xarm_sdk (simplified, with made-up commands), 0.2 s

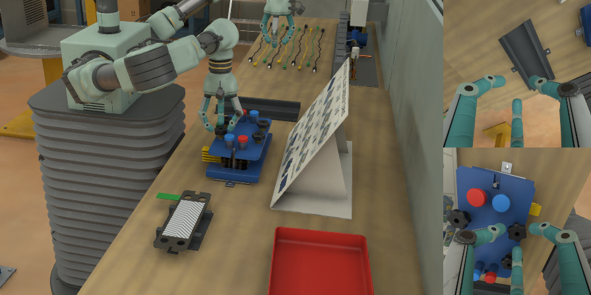R 407 -173 118, 3 -4 -100, -95 30 -4, 44, tips 0 -30 146, 26 15 146, -26 15 147. L 492 266 237, 0 0 -100, 0 -100 0, 44, tips 0 30 147, 26 -15 146, -26 -15 146. Base. Camera 684 -1395 692, -19 87 -46, 97 22 1
right.set_servo_cartesian([407.5, -173.3, 117.8, -177.7, -1.9, -107.6])
right.set_gripper_position(262)
right.move_thumb(0.0, -29.7, 146.4)
right.move_index(26.1, 14.9, 146.5)
right.move_middle(-26.0, 15.0, 146.5)
left.set_servo_cartesian([492.1, 265.6, 236.9, 180.0, 0.1, 0.0])
left.set_gripper_position(261)
left.move_thumb(0.0, 29.9, 146.7)
left.move_index(25.8, -15.0, 146.4)
left.move_middle(-25.6, -14.8, 146.4)
base.move(0.0, 0.0, 0.0)

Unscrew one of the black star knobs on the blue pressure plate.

right.set_servo_cartesian([407.9, -173.8, 116.7, -177.0, -0.1, -145.1])
right.set_gripper_position(263)
right.move_thumb(0.0, -29.3, 146.6)
right.move_index(26.2, 14.9, 146.4)
right.move_middle(-25.6, 15.0, 147.0)
left.set_gripper_position(263)
left.move_thumb(0.0, 30.1, 146.7)
left.move_index(26.2, -15.1, 146.5)
left.move_middle(-25.5, -15.3, 146.5)
base.move(-0.1, 0.0, 0.0)
